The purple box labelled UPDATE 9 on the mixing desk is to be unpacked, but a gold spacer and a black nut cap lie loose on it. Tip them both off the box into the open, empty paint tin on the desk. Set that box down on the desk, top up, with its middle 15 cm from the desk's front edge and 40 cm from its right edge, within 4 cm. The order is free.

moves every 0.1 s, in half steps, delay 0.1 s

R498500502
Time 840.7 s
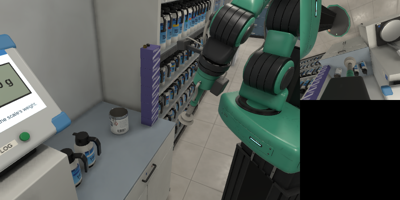C530 R529585366480596521435503424040e596479394

R498496502
R500484502e500484500
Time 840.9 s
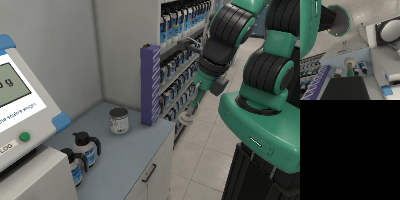C530 R529585366480596521435504424040e596479394

R499468504e500468500
R497458504e502458500
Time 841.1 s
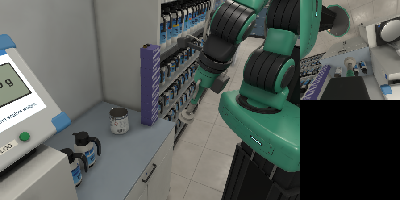C530 R529582366480596521435504424040e596478394

R498450502e504460503
R498452502e504460503
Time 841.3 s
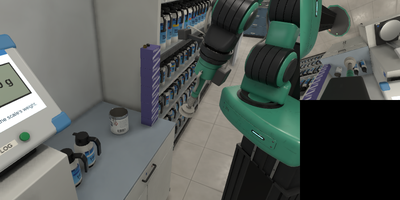C530 R529577366480596521435504424040e596474394

R500456502e502460500
R500460502e500460500
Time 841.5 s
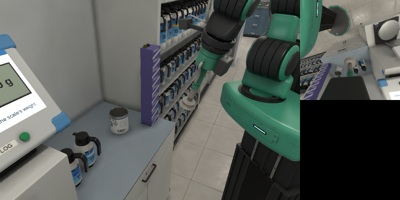C530 R529572366480596521435503424040e597469395

R498462502e498460500
R497462504e498460498
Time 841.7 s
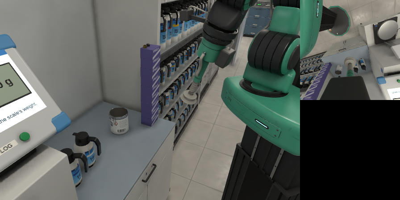C530 R529567366480596521435503424040e597465395

R497462504e500460500
R497462504e500460500
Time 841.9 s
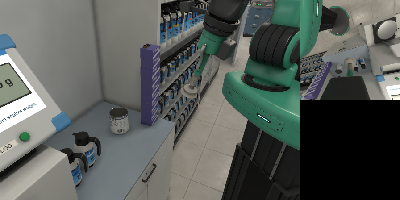C530 R529563366480596521435503424040e597460395

R500464502e498460500
R500470502e495460495
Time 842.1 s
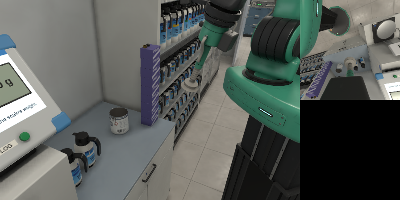C530 R528559366480596521435503424040e597456395

R498484502e495472495
hold
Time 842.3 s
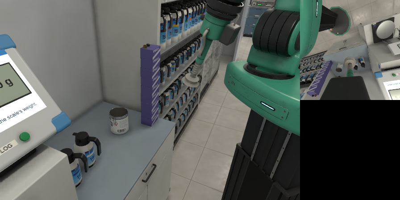C530 R529556366480596521435504424040e596451395

hold
R499498504
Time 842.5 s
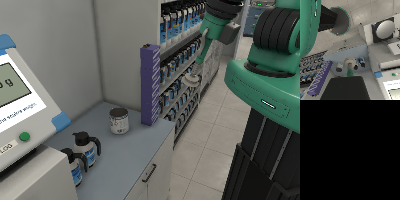C530 R529556366480596522435504424040e595450394

hold
hold
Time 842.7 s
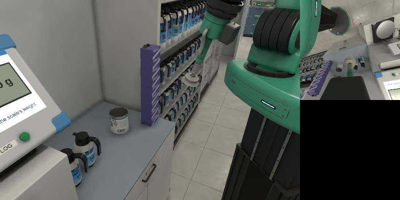C530 R529556366480596521435504424040e596450394

R496498515500504500500
R492498535498510502500
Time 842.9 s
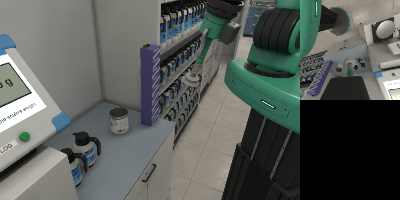C530 R529556366480596521435503424040e596450394

R488500563497520506500
R484500587497532508500
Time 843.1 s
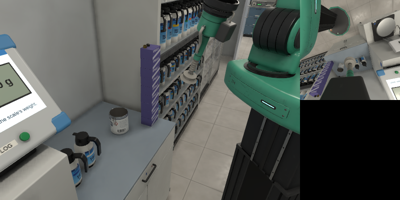C530 R528556371481596521431502428040e598450395

R482498600496540510500
R482498602496542512500
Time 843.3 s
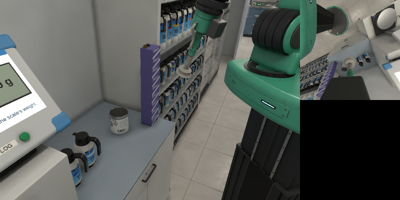C530 R526556381481596522421498438040e601451395

R480500604496546514500
R480500604496550515500
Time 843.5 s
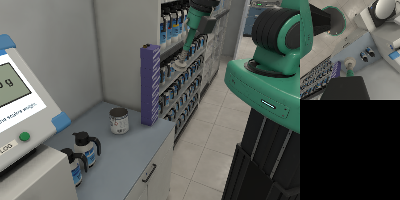C530 R524556393480595523412493452040e605451392

R480500604496552515500
R482500604496554515500
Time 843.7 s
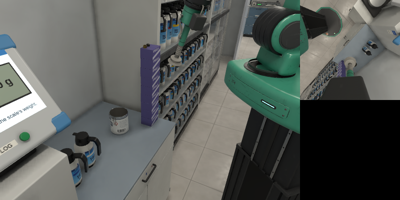C530 R522556404479595524405487470040e605452389

R480500602495554517500
R481502598495554517500
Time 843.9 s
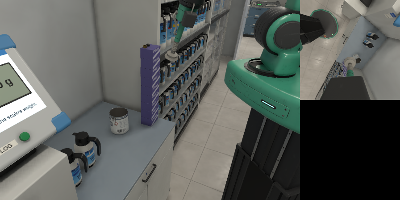C530 R520556415479594526402481491040e602451386

R481502596495554517500
R481502594495554517500
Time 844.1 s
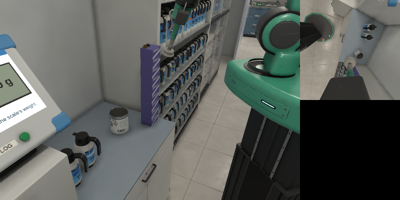C530 R518556426479594527404475512040e598450385

R482500592495554517500
R482500592495554519500
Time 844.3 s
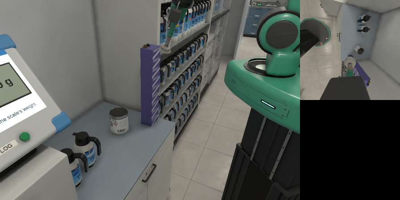C530 R516556436478593529410469532040e592450386

R482502592495554519500
R483504593493552519500
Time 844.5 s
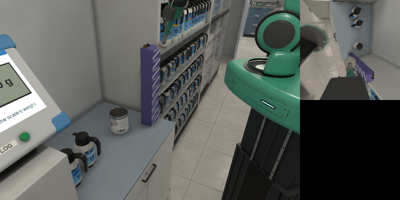C530 R514556446478592531421464550040e587450388

R483504593493552519500
R482502592495554519500
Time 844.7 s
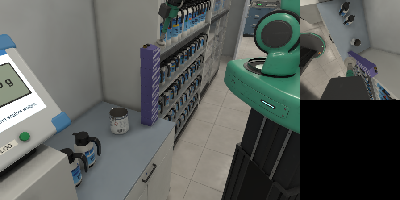C530 R512557456478592532436461566040e582450392

R482502592495552521500
R483504595493552521500
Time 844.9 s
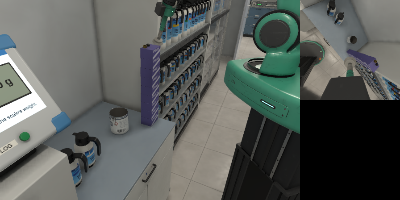C530 R510557467478591534454459579040e577451397

R483504598493552521500
R482504600492552523500
